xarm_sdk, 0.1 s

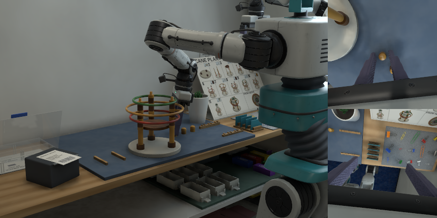R 435 -220 304, 0 0 -100, 0 -100 0, 128. L 488 166 33, 8 15 -99, 87 -49 0, 34. Base. Camera -804 1261 552, 75 -61 -25, -63 -78 0
right.set_servo_cartesian([435.3, -220.0, 303.6, -180.0, 0.0, 0.0])
right.set_gripper_position(850)
left.set_servo_cartesian([487.6, 166.2, 33.3, -179.8, -9.9, 60.4])
left.set_gripper_position(225)
base.move(0.0, 0.0, 0.0)

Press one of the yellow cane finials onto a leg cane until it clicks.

right.set_servo_cartesian([435.4, -220.1, 303.6, -180.0, 0.0, 0.0])
left.set_servo_cartesian([487.2, 166.3, 31.8, -179.9, -9.9, 60.4])
base.move(-0.1, 0.0, 0.0)
